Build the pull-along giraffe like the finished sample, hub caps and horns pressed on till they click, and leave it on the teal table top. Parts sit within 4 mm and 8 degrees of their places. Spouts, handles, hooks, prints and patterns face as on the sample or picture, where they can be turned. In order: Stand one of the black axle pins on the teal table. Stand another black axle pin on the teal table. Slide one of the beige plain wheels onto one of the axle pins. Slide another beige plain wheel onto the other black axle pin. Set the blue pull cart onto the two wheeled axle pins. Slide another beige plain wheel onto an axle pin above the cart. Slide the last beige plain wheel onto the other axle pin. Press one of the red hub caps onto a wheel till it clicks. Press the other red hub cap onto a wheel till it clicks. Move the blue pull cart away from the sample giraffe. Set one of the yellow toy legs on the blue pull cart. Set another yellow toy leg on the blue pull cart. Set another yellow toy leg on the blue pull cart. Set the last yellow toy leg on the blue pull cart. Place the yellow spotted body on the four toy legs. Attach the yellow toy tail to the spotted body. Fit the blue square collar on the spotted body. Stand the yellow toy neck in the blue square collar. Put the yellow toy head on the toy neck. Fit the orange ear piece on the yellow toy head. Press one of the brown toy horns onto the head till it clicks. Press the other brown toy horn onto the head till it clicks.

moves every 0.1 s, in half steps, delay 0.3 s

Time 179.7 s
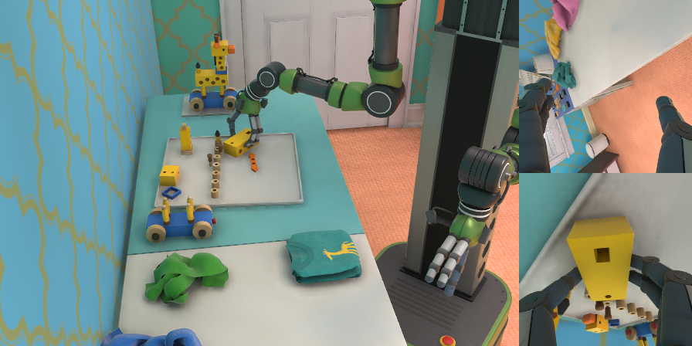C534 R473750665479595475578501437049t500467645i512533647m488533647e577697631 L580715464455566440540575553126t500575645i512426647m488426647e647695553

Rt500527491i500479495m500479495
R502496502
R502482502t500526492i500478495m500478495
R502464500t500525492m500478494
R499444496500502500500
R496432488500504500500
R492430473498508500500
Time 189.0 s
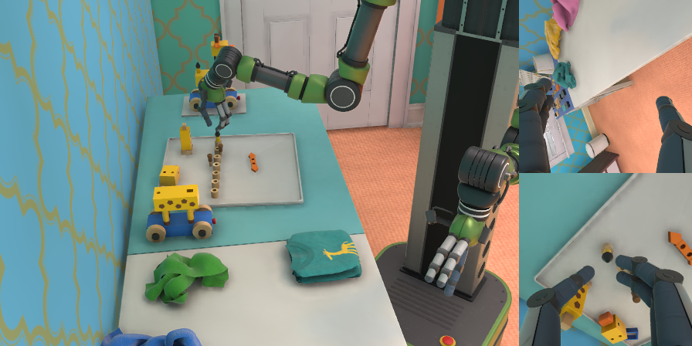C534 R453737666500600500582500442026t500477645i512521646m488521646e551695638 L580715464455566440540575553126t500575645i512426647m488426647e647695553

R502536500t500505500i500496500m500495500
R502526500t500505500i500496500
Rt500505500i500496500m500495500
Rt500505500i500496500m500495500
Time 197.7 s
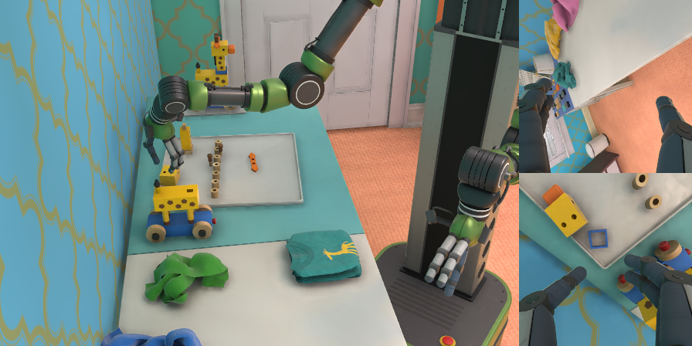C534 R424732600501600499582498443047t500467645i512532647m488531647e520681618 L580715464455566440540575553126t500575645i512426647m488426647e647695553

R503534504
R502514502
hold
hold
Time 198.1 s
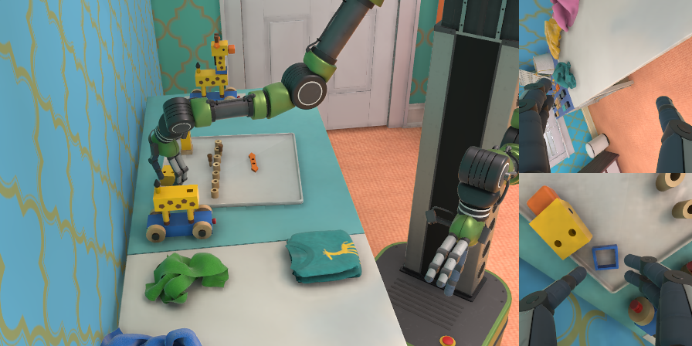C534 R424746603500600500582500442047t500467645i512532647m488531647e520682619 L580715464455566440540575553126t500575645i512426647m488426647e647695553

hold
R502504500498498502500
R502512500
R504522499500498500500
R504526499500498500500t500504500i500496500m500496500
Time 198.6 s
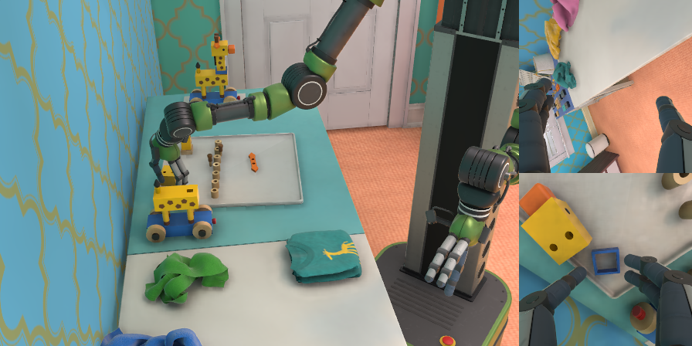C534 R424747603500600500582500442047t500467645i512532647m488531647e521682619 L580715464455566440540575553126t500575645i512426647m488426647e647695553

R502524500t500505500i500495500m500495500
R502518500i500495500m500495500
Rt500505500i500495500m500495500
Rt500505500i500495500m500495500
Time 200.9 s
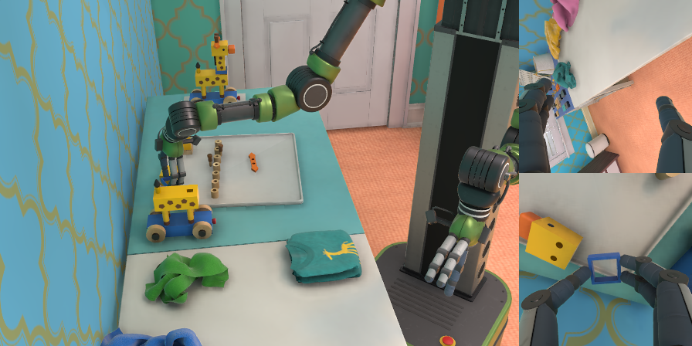C534 R425741601482598496544504410035t500473645i512526646m488526646e524684618 L580715464455566440540575553126t500575645i512426647m488426647e647695553

R509478493486542512500
R509478493483542511500
R509478493483542511500
R509478493481542511500
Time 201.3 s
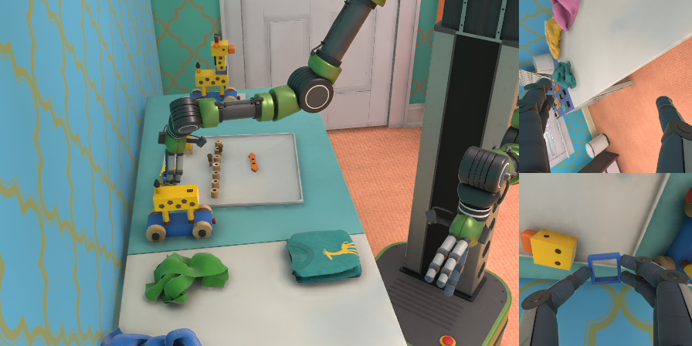C534 R426738600474596494522499402035t500473645i512526646m488526646e525684617 L580715464455566440540575553126t500575645i512426647m488426647e647695553

R509478491481542509500
R509478491479540509500
R509478491479540509500
R509480491477540509500
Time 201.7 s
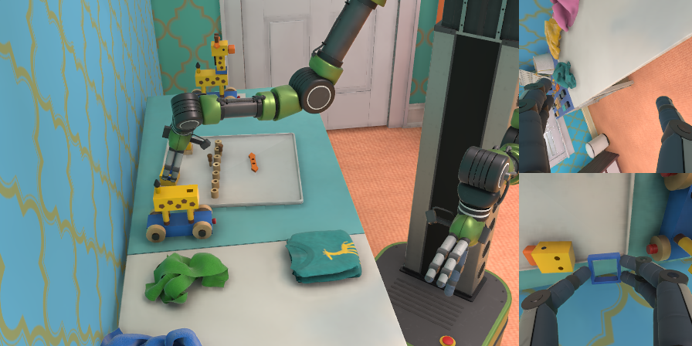C534 R427735599466594491497490401035t500473645i512526646m488526646e526685617 L580715464455566440540575553126t500575645i512426647m488426647e647695553

R509480491475540510500
R511480490475540508500
R511480490475538508500
R510482488473538508500
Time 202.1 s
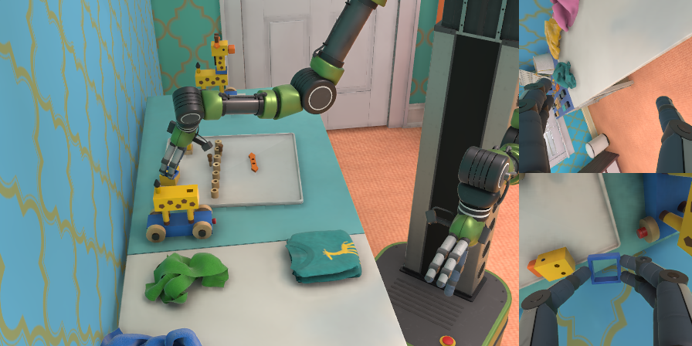C534 R428731597458590489474476407035t500473645i512526646m488526646e527685618 L580715464455566440540575553126t500575645i512426647m488426647e647695553

R510482488473536508500
R510482486471536506500
R510482488471536506500
R510482488469536507500
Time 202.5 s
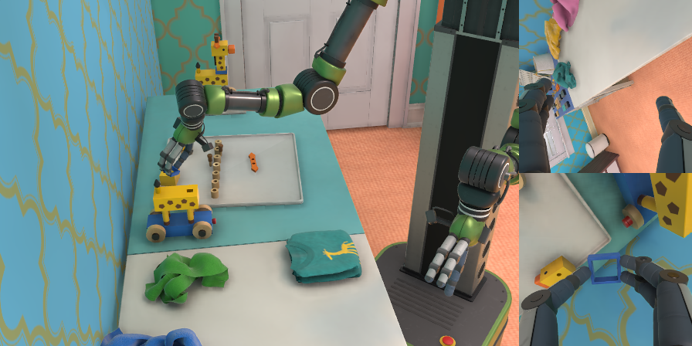C534 R429728594449585485453458422035t500473645i512526646m488526646e529687619 L580715464455566440540575553126t500575645i512426647m488426647e647695553

R510484488469534507500
R512482486468534505500
R512484486468534503500
R512484486466534501500
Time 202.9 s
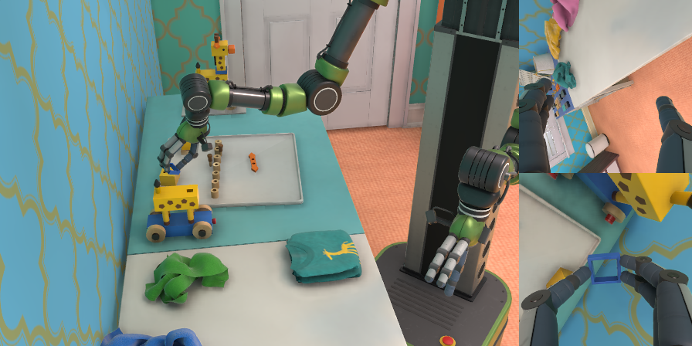C534 R430725592442580482440444443035t500473645i512526646m488526646e532688621 L580715464455566440540575553126t500575645i512426647m488426647e647695553

R510484486466532501500
R512484484465532499500
R512484484467532495500
R512484484468532491500
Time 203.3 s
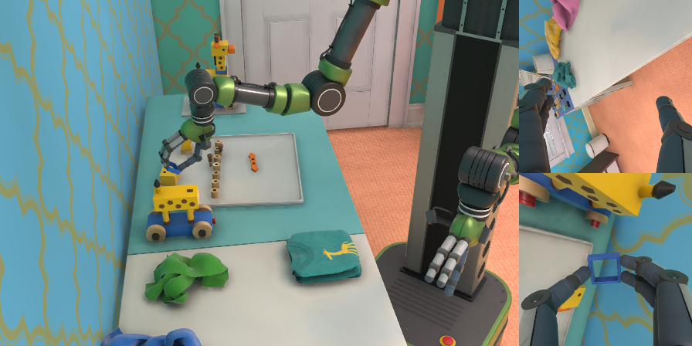C534 R432723590438576480432435465035t500473645i512526646m488526646e534689622 L580715464455566440540575553126t500575645i512426647m488426647e647695553

R510486484470532486500
R510486484469532484500
R510486482471532482500
R511486482473532480500
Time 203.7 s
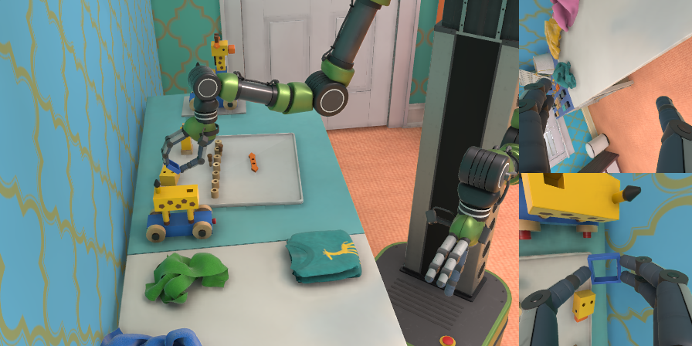C534 R433720587436574478426433492035t500473645i512526646m488526646e535690623 L580715464455566440540575553126t500575645i512426647m488426647e647695553

R511488482474532478500
R511488482476532475500
R511490482478534475500
R510490482482534474500
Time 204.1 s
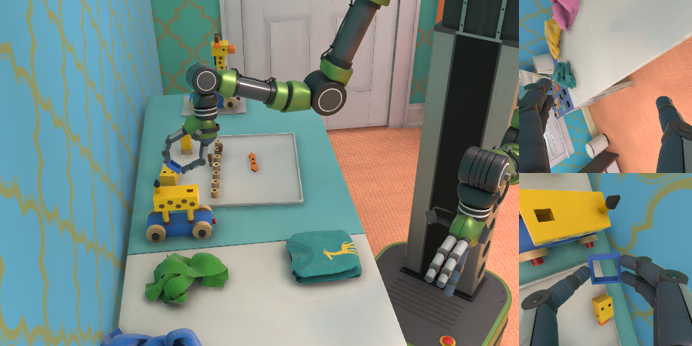C534 R435718583440577477420443519035t500473645i512526646m488526646e534689623 L580715464455566440540575553126t500575645i512426647m488426647e647695553

R510490482484534472500
R510490482484534472500
R510492482486534472500
R510492482488534472500
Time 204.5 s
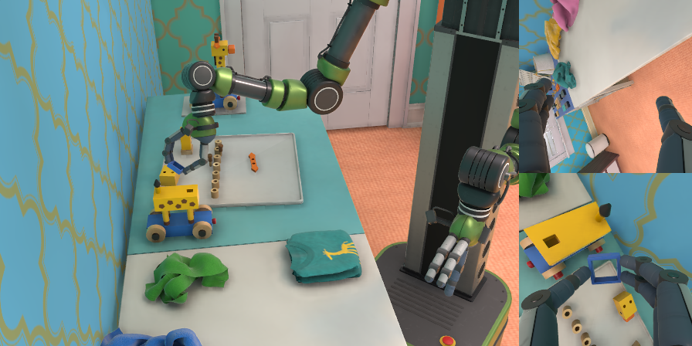C534 R437717580448583479419459542035t500473645i512526646m488526646e531688623 L580715464455566440540575553126t500575645i512426647m488426647e647695553

R510492482490536471500
R511494482492536473500
R511494480492538473500
R511496480494538475500
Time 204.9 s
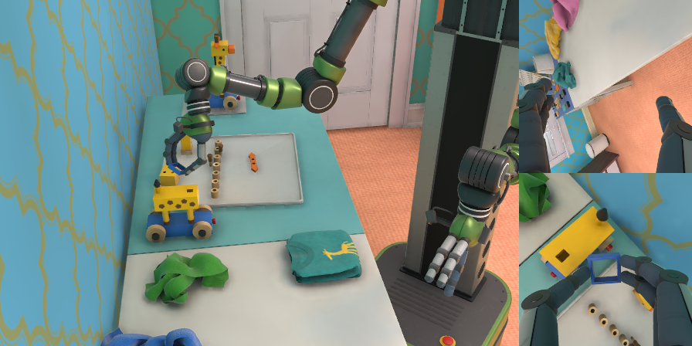C534 R438716577458589482424477561035t500473645i512526646m488526646e527686622 L580715464455566440540575553126t500575645i512426647m488426647e647695553

R511498480494538475500
R510498482496538474500
R510496482498540474500
R510498482500540476500
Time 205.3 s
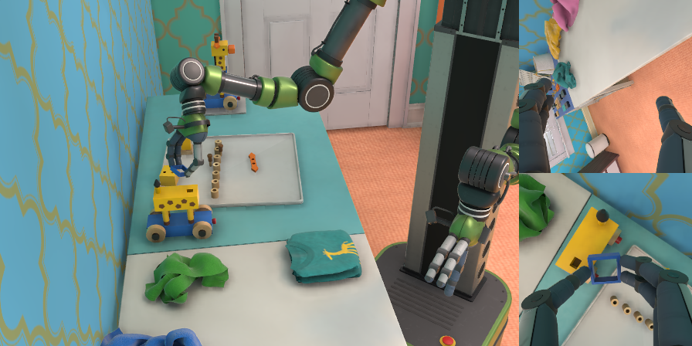C534 R440716574470594486438491578035t500473645i512526646m488526646e525685620 L580715464455566440540575553126t500575645i512426647m488426647e647695553

R511500480503540477500
R511502480503540477500
R509502480505542479500
R511506478505542479500
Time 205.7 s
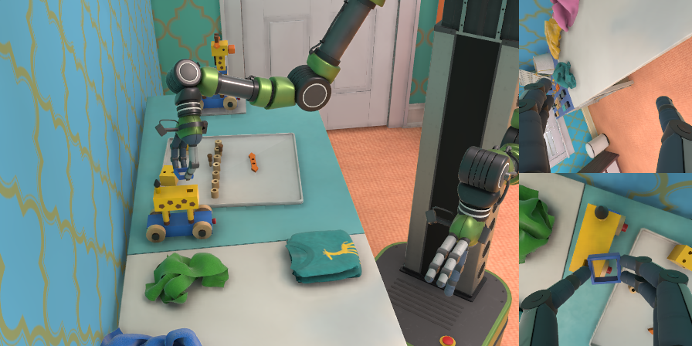C534 R442716571482598491458500591035t500473645i512526646m488526646e523683618 L580715464455566440540575553126t500575645i512426647m488426647e647695553

R513510476505538481500
R513514478504528487500
R510516484503516493500
R507516493
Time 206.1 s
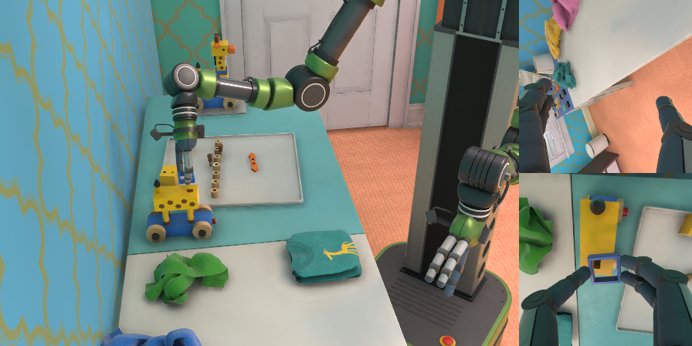C534 R443717567494600497482502598035t500473645i512526646m488526646e522682616 L580715464455566440540575553126t500575645i512426647m488426647e647695553

R506512497
R504506499500500500500
hold
hold
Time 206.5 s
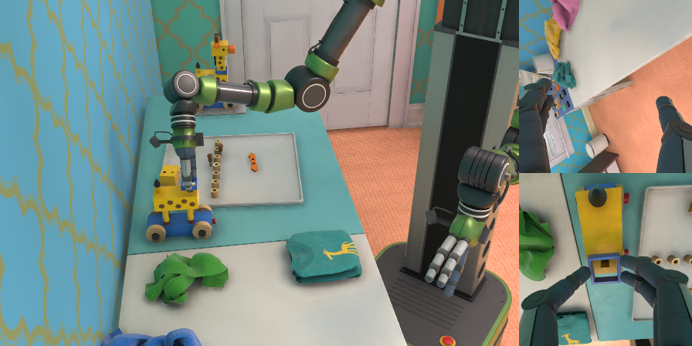C534 R445720564499600500492500600035t500473645i512526646m488526646e522682615 L580715464455566440540575553126t500575645i512426647m488426647e647695553

hold
R500502500
R498506500502502500500
R498510500
R500510500
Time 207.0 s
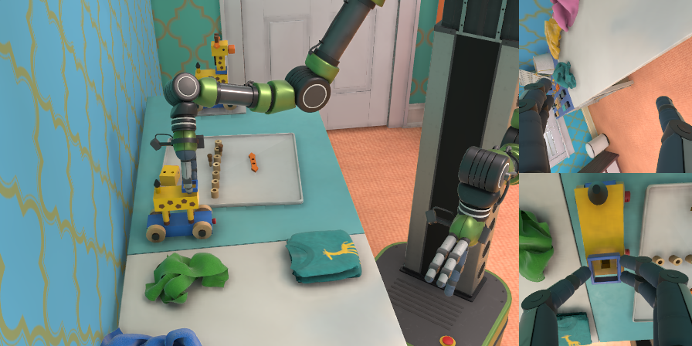C534 R445721564499600500492500600035t500473645i512526646m488526646e522682615 L580715464455566440540575553126t500575645i512426647m488426647e647695553

R502506502500500500500
R502502502
hold
hold
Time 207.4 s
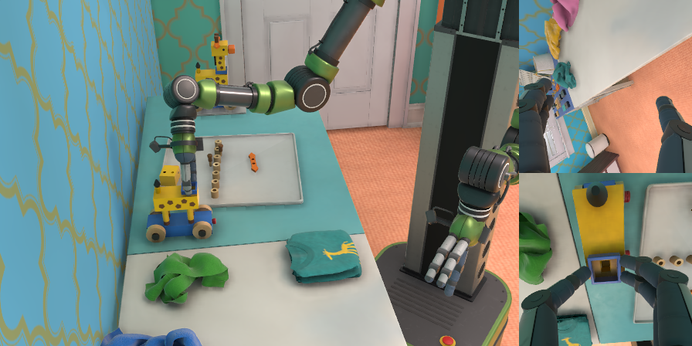C534 R444723564499600501493499600035t500473645i512526646m488526646e522682614 L580715464455566440540575553126t500575645i512426647m488426647e647695553

Rt500506499i500494499m500495499
R502498502t500502500i500498500m500498500
Rt500499500i500501500m500501500
R502496502t500498500i500502500m500502500
R502484500t500497500i500503500m500503500
R502470502t500496500i500504500m500504500
R499460508t500495500i500506500m500506500
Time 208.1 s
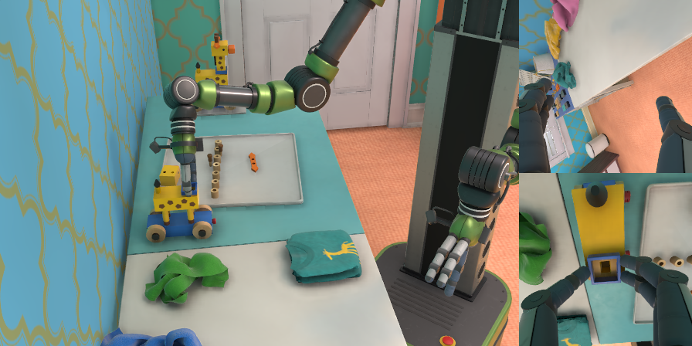C534 R444723564499600500492499600038t500471645i512527647m488526647e522682614 L580715464455566440540575553126t500575645i512426647m488426647e647695553

R499458522500504500500t500501500i500501500m500501500
R495462545500516500500t500502500i500499500
R492468568500528500500
R488476585500538500500
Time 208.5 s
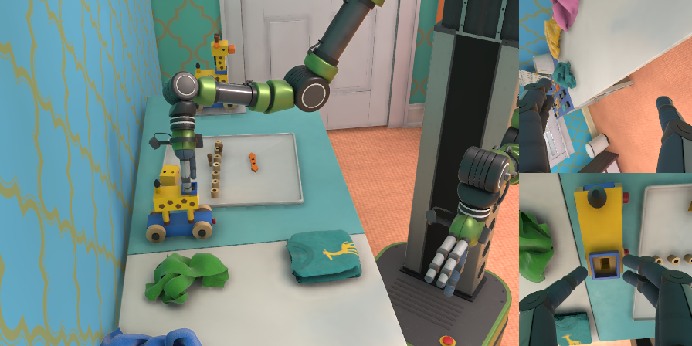C534 R444718565499600501492499600047t500467645i512531647m488531647e521681615 L580715464455566440540575553126t500575645i512426647m488426647e647695553

R487480591500544500500
R488486593500546500500
R487488591500546500500
R488492593500546500500
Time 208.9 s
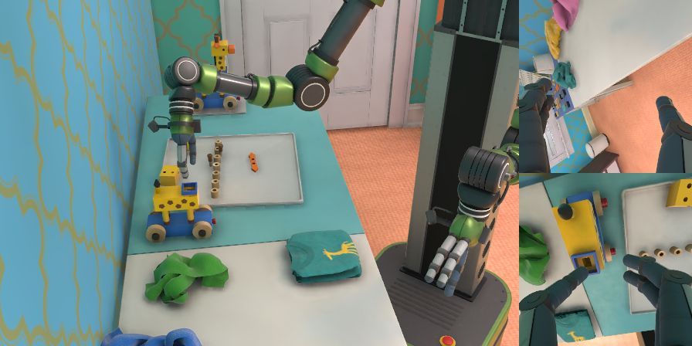C534 R442713577499600500509500600043t500469645i512530647m488530647e523684620 L580715464455566440540575553126t500575645i512426647m488426647e647695553

R488492593500546500500
R488496593500546500500
R488496593500546500500
R488498593502546500500
